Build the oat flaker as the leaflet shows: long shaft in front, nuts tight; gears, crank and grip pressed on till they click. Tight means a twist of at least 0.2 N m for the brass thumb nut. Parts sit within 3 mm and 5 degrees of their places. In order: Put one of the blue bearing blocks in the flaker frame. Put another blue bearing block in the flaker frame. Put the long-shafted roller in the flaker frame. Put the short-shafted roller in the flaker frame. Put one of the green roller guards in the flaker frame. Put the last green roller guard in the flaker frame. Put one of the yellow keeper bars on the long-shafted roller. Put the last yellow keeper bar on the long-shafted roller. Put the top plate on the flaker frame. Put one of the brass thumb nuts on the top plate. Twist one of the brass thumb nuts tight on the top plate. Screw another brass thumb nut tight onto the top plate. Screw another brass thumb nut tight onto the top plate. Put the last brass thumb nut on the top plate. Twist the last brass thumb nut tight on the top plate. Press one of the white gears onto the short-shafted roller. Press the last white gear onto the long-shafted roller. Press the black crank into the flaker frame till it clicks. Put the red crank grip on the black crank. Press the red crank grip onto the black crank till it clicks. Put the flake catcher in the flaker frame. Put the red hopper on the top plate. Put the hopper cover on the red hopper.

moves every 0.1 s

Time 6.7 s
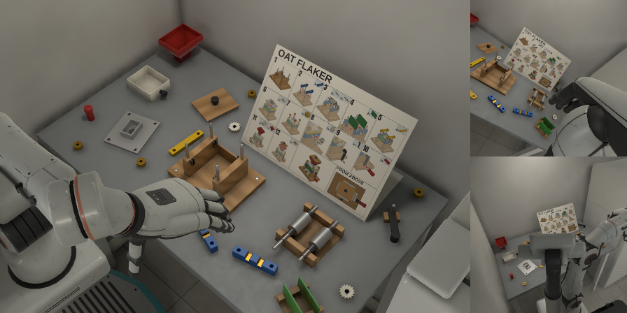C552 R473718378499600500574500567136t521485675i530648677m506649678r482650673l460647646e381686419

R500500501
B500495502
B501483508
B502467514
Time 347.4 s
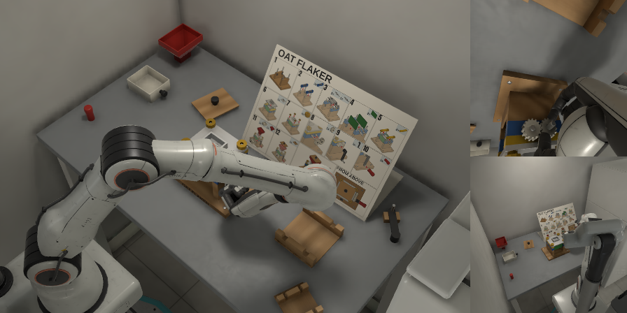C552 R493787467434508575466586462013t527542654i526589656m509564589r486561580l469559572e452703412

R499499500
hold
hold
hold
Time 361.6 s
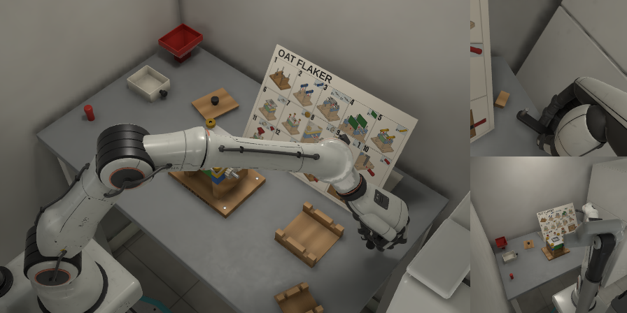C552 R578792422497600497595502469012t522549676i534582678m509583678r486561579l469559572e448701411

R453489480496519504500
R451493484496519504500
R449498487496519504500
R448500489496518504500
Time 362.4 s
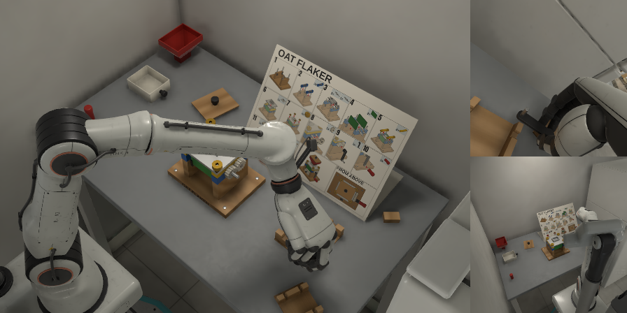C552 R538790411488599492566502425012t522549676i534582678m509583678r486561579l469559572e425690410

R451512505497518505500
R450515508497519505500
R451516510497519504500
R453517509497518504500
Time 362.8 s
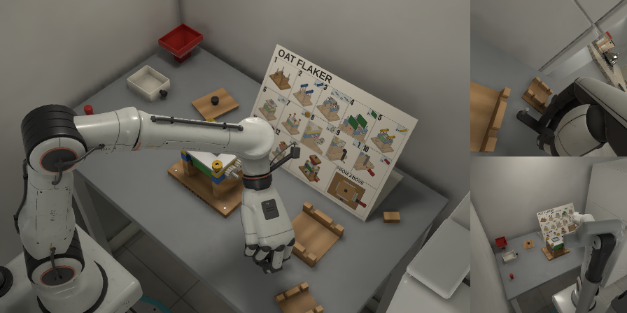C552 R516795413482598492542501409012t522549676i534582678m509583678r486561579l469559572e420688411

R467518507498512504500
R480520504499507504500
R491513502500504503500
hold
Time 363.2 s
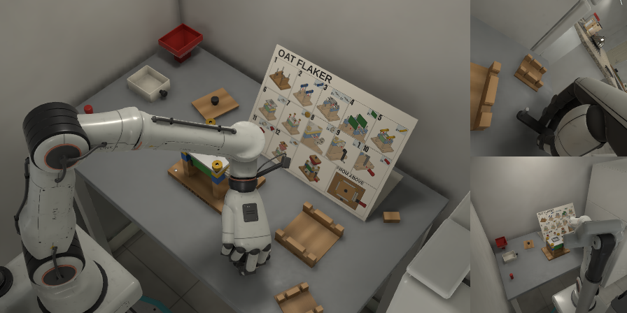C552 R503803415478597493527499404012t522549676i534582678m509583678r486561579l469559572e422689412

R499500500
hold
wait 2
R500500500
R501500500
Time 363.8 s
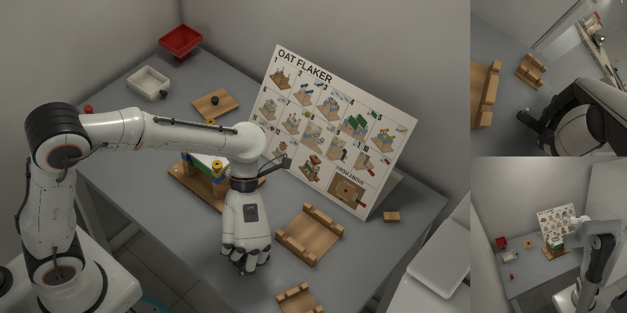C552 R503803415477597493526499404012t522549676i534582678m509583678r486561579l469559572e422689413

hold
hold
hold
R499501499500499499500
R498503499500499498500
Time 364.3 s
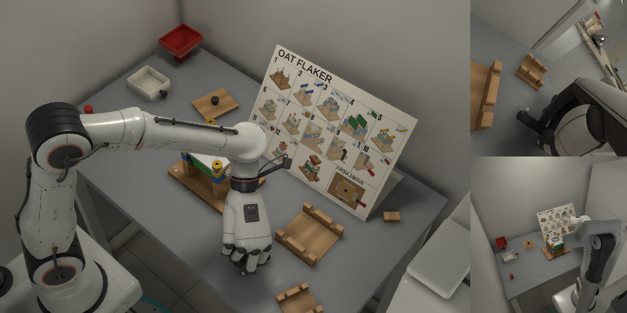C552 R504804415477597493527499404012t522549676i534582678m509583678r486561579l469559572e422689413

R498504499501499497500
R499505499
R499505499
R500505500t502534486i497483493m499481490
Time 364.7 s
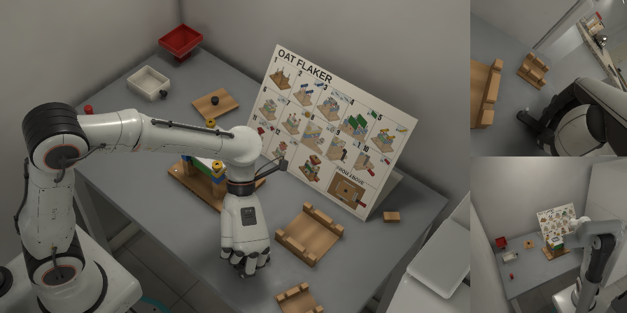C552 R503806415480598494528499404012t522549676i534582678m509583678r486561579l469559572e421689412

R500504500
R499502500
R499499500
hold
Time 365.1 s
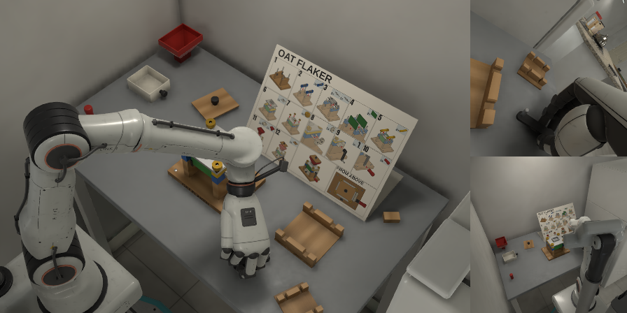C552 R503807415480598494528499404012t521549676i534581677m509583678r486561579l469559572e422689412

hold
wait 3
Rt501518494i498492497m499490496
Rt500501500i500499500m500499500
Rt500499500i500501500m500501500
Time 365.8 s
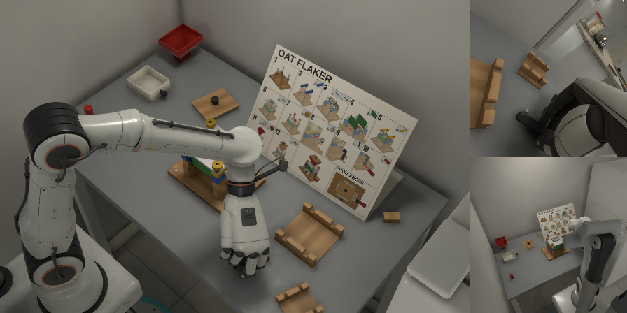C552 R503806415480598494528499404015t521547677i534582678m509584678r486561579l469559572e421689412

Rt500499500i500502500m500502500
Rt500499499i500502499m500502499
Rt500498500i500503500m500502500
Rt500492500i500509501m500509500r500498505l501498504
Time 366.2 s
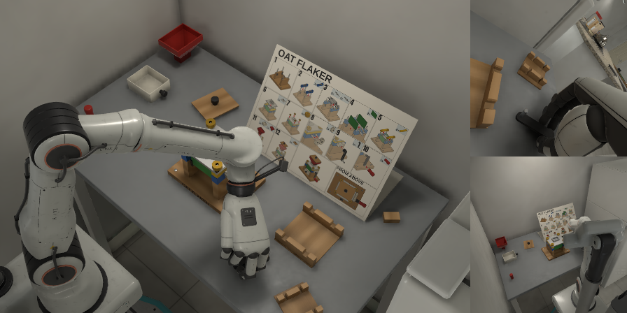C552 R503807415480598494528499404020t521544676i534585677m509587678r486561579l469559572e421689412

Ri500509501l500498505
Rt500495500i500507500r500498510l501498508
Ri500503500r500498507l501499506
Rr500500505l500500504
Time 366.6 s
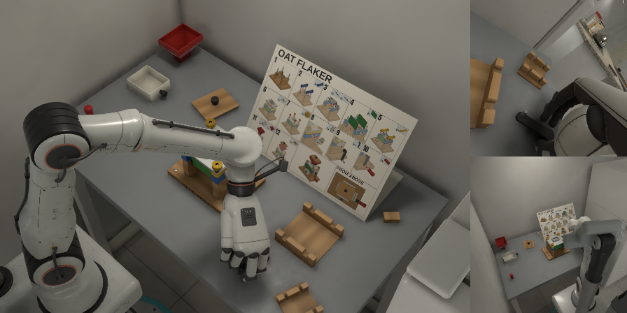C552 R503807415480598494528499404035t521538676i534594678m509594678r486558590l470556581e421689412

Rr500500503l500500502
Rr500500503l500500503
Rl501500502
Rr500499502l501500502
Rl501499501
hold
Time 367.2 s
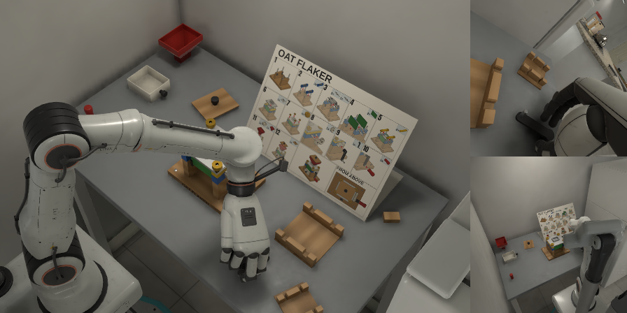C552 R503807415480598494528499404035t521538676i534594678m509595678r486557594l470556585e421689412

R500496500500499500500
R502488500500497500500
R502484501501493500500
R501487501502488501500
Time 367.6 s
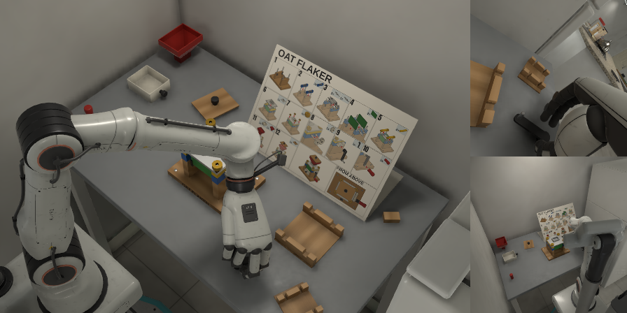C552 R504802415480598493535501406035t521538676i534594678m509595678r486557594l470555585e419688411

R500492500502483501500
R499495500503482500500
R499496500503482500500
R499496499503481500500
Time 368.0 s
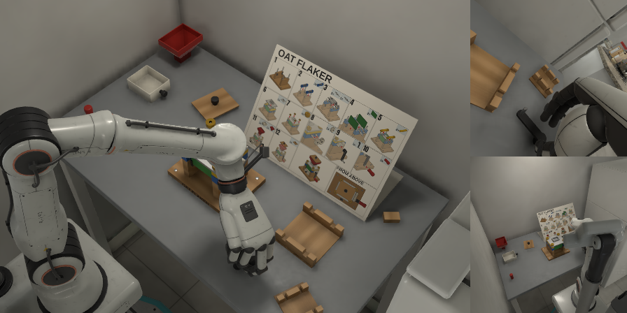C552 R504800415481598491560505420035t521538676i534594678m509595678r486557594l470555585e410686407

R499496499503481500500
R499495500503482500500
R499495500502482500500
R499496500502481500500
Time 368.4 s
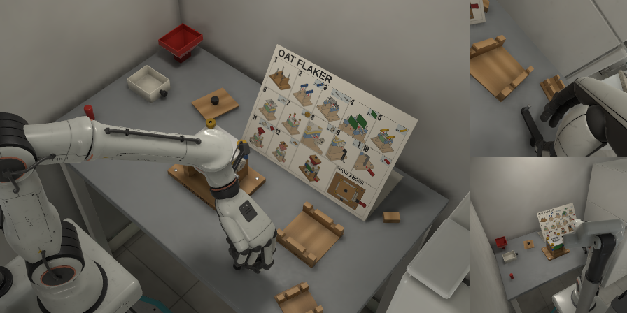C552 R504798415482598490580508440035t521538676i534594678m509595678r486557594l470555585e401685403

R499496500503481500500
R500495499503482500500
R500496499503483500500
R499496500503482501500
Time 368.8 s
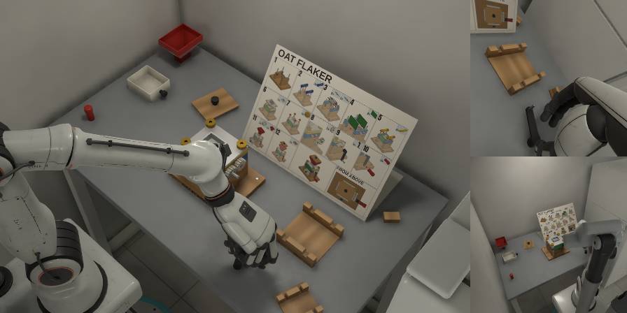C552 R504797415484598489592511462035t521538676i534594678m509595678r486557594l470555585e393685400

R499496500503481501500
R499496500503482500500
R499496499503482500500
R499495499503482500500
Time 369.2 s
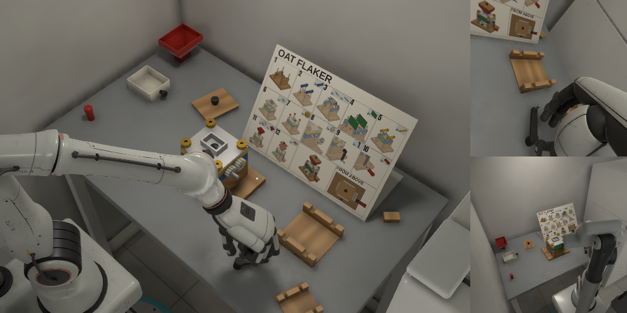C552 R504796415485598488599513490035t521538676i534594678m509595678r486557594l470555585e387686400

R500496500503481500500
R500496500504481501500
R500496500504482501500
R500496500503482501500
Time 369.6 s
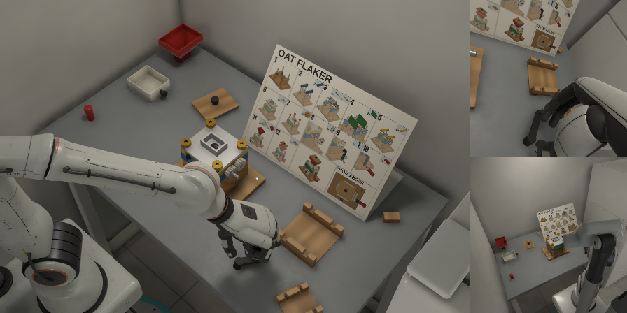C552 R504794415488599489597514518035t521538676i534594678m509595678r486557594l470555585e385686401

R499497500503481501500
R499497500503481501500
R499497500503482501500
R499497500503481501500
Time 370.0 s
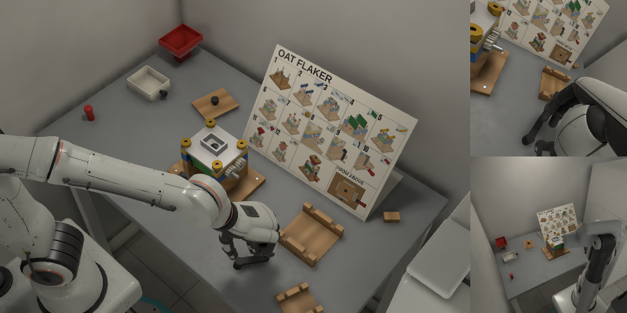C552 R504793415490599489588514546035t521538676i534594678m509595678r486557594l470555585e387686402

R500498499503482501500
R499499499504481501500
R499499500504481501500
R499500500503481502500
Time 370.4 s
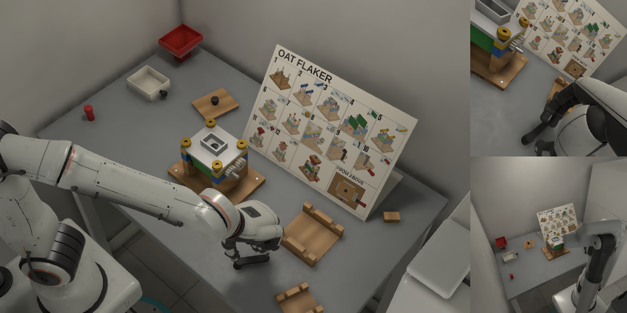C552 R504792415492599491569512572035t521538676i534594678m509595678r486557594l470555585e393685403

R500500500502481502500
R500501500503481501500
R499501499503482501500
R499502499503482502500
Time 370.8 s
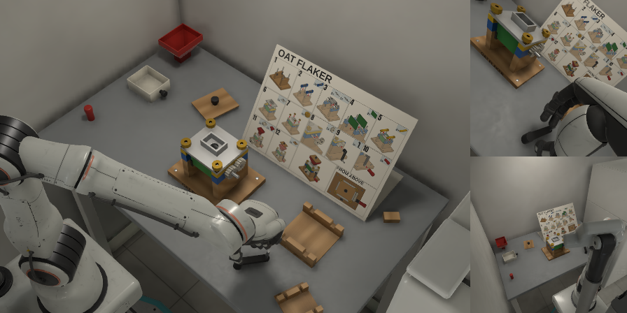C552 R504792415493599493549510587035t521538676i534594678m509595678r486557594l470555585e402685402

R499502500502481502500
R499503499502481501500
R499503499502482501500
R499503500503482502500
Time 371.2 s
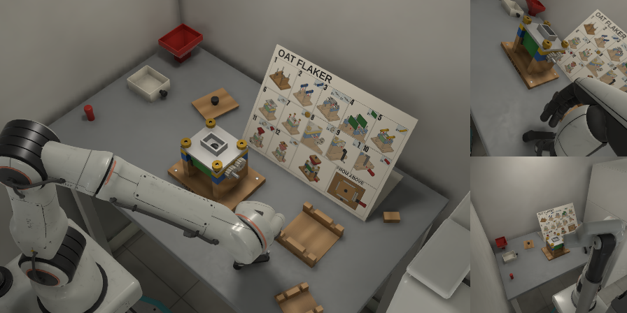C552 R503793415494600495519507598035t521538676i534594678m509595678r486557594l470555585e411686400

R499503500503481502500
R499504499502482502500
R499504500502482502500
R499503500502482501500
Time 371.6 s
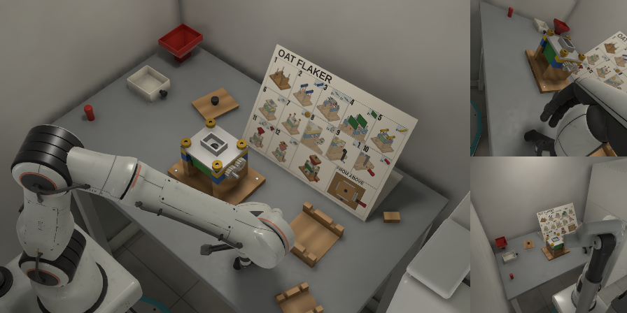C552 R503795415493600497490503599035t521538676i534594678m509595678r486557594l470555585e421688399

R500502500502484501500
R499502500502488501500
R499502500501492501500
hold
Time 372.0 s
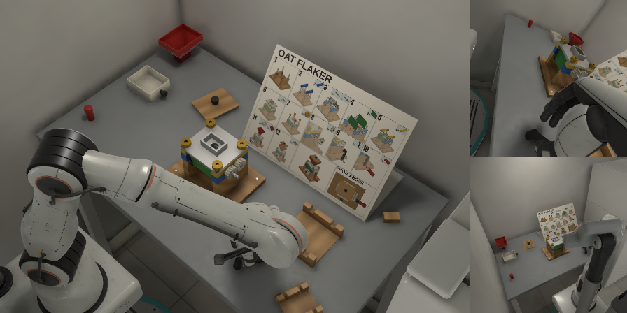C552 R503796415493600498474500597035t521538676i534594678m509595678r486557594l470555585e427690398

hold
hold
R499507501500500501500
R498516501
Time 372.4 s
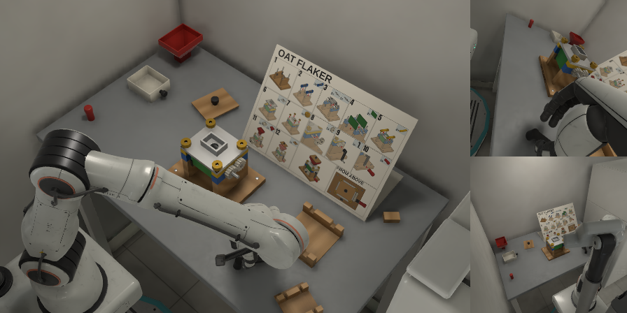C552 R503798415492600498474500597035t521538676i534594678m509595678r486557594l470555585e428690398

R498520501
R499517501
R500515501
R499513500
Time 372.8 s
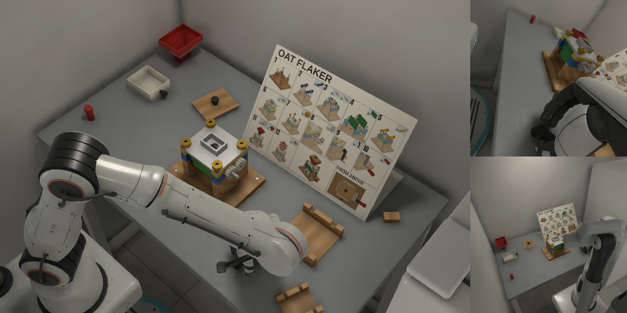C552 R503805416491600498474500597035t521538676i534594678m509595678r486557594l470555585e432692398

R499507500
R499501500
hold
Rt500502500i500497500m500497500
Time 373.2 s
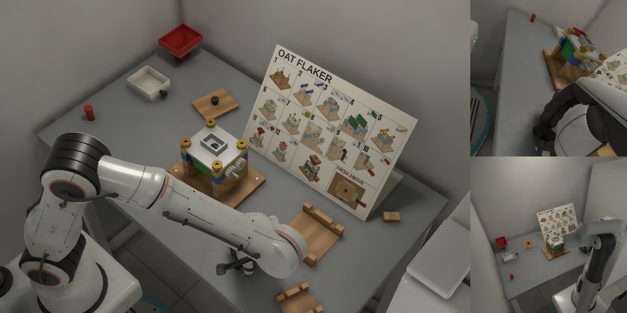C552 R502807415492600498474500597035t521538676i534594678m509595678r486557594l470555585e432692398

Rt500505500i500495500m500495500
Ri500495500m500495500
Rt500504500i500495500m500494500
Rt500504500i500495500m500495500
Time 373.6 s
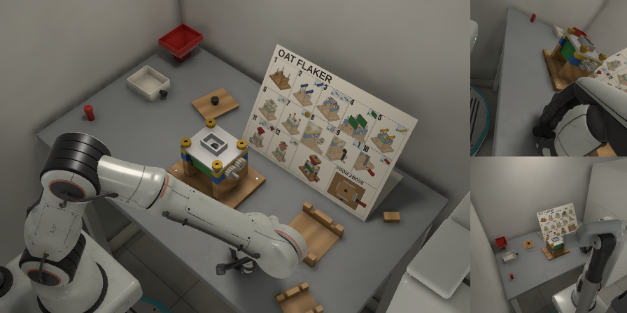C552 R502807415492600498474500597025t521543676i534589678m509589678r486557594l470555585e432692398

Ri500495500m500494500
Rt500504500i500494500m500494500
Rt500504500i500494500m500494500
Rt500501500i499499500m500499500
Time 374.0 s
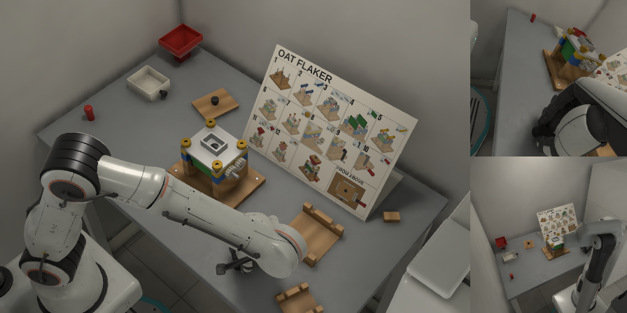C552 R502807416492600498474500597016t521545677i534583679m510582679r486557594l470555585e432692398

Rt501514495i498494497m499494496r500501498l500501498
Rt503528490i497488495m499488493r500500496l501500496
Rt504536485i497482492m498484491r500500496l501501496
Rt504534487r500500496l501501496
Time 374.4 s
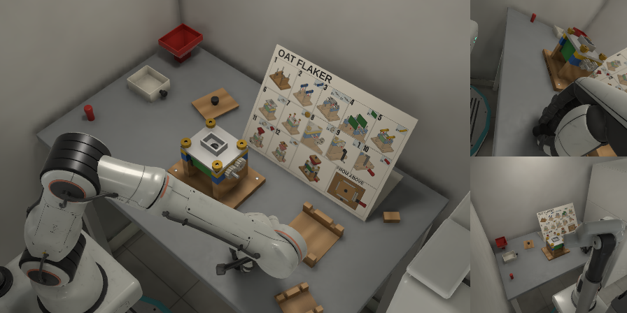C552 R502807415492600498474500597012t521548676i534583678m508581677r486557590l470556581e432692398

Ri497481493m499484492r500500496l501501496
Rr500500496
Rt504534486r500501496l500501497
Rr500501496l500501497
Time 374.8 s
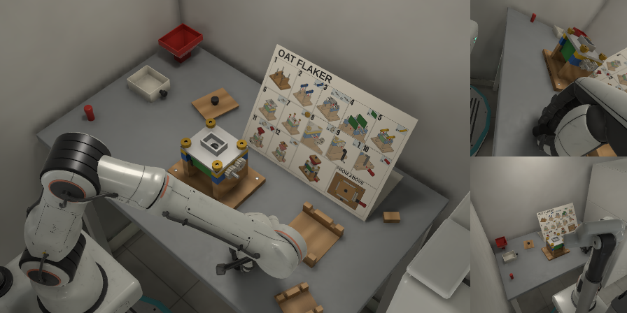C552 R502807415492600498474500597012t521548676i534583678m509581677r486557585l470557576e432692398

hold
Rt503534487r499501496l500501497
R499498500
R499489500
